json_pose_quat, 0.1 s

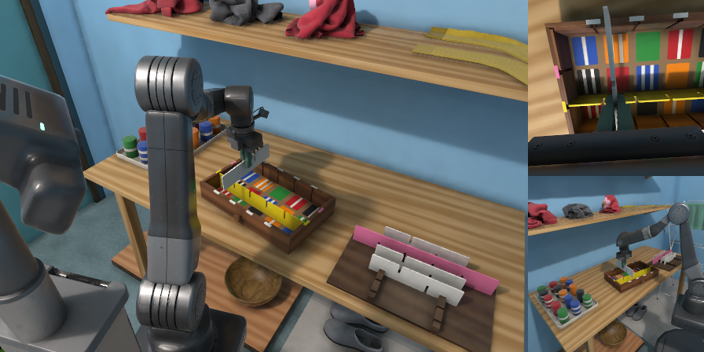R 565 -20 136, 7 -4 -100, -44 -90 1, 3. Base. Camera -315 -293 768, 78 19 -60, 24 -97 1
{"arm": {"position": [0.565, -0.020, 0.136], "rotation": [0.013, 0.973, -0.227, 0.040], "gripper": 0.003}, "base": [0.000, 0.000, 0.000]}

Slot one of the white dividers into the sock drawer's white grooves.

{"arm": {"position": [0.581, 0.002, 0.131], "rotation": [0.011, 0.971, -0.235, 0.043], "gripper": 0.000}}
